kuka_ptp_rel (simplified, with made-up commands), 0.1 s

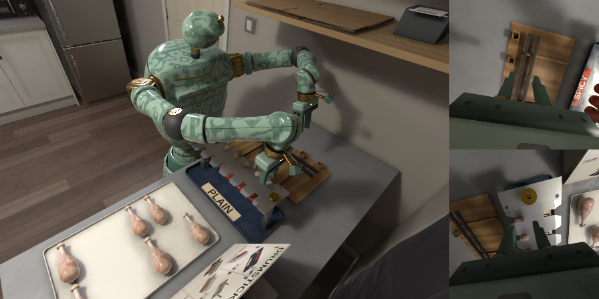R joints 111 12 -83 50 -130 128 -5, 632 -111 209, -4 6 -100, -2 -100 -5, 36. L joints 120 49 -95 106 -122 104 24, 544 232 196, 26 -1 -97, -2 -100 0, 36. Torso joints 243. Base. Camera 865 -545 754, -52 52 -68, 66 75 6

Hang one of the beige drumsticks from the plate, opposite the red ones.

R: PTP_REL {A1 0.04, A2 4.40, A3 0.24, A4 6.72, A5 0.43, A6 1.10, A7 1.81}
L: PTP_REL {A1 0.00, A2 0.08, A3 0.01, A4 0.05, A5 0.01, A6 -0.01, A7 -0.02}
